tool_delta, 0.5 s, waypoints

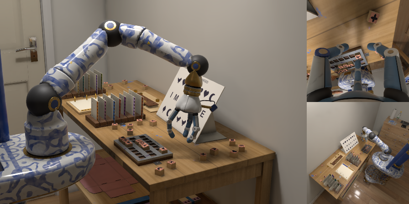R 102 602 1473, -19 97 -12, -36 -18 -92, 53, tips 0 -34 146, 30 17 147, -31 18 147. Base. Camera 679, 0 31 95, 100 0 0

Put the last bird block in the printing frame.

R576451488509520389502t500497501i500500500m500500500
